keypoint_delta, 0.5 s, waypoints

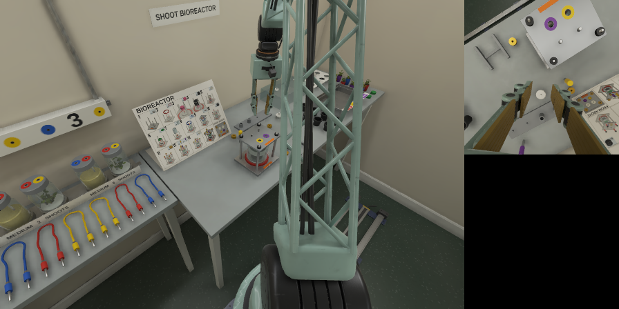R 137 543 872, 0 100 -1, -100 -1 -9, 45. Base. Camera 738, 0 69 72, 100 0 0

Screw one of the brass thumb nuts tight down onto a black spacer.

R552556579484500543519501465
